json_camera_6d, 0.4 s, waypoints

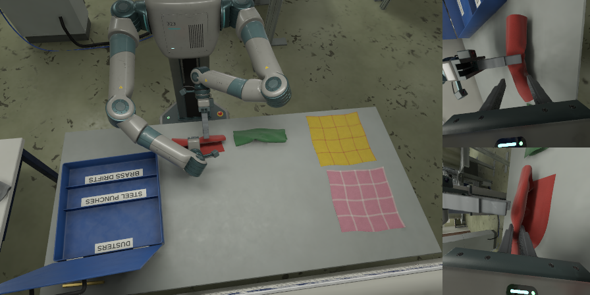R -127 -29 1263, -11 -38 92, 5 92 38, 16. L -70 -65 1243, 6 93 37, -11 -37 92, 60. Base. Camera 2045, 4 -45 -89
{"right": {"position": [-0.127, -0.029, 1.263], "rotation": [0.992, -0.090, 0.086, 0.050, 0.922, 0.384], "gripper": 0.016}, "left": {"position": [-0.070, -0.065, 1.243], "rotation": [-0.993, 0.093, -0.076, -0.105, -0.367, 0.924], "gripper": 0.060}, "base": [0.000, 0.000, 0.000]}

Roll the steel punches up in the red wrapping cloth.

{"right": {"position": [-0.127, -0.031, 1.261], "rotation": [0.992, -0.089, 0.086, 0.038, 0.880, 0.474], "gripper": 0.008}, "left": {"position": [-0.094, -0.073, 1.250], "rotation": [-0.992, 0.090, -0.084, -0.105, -0.257, 0.961], "gripper": 0.060}, "base": [0.000, 0.000, 0.000]}
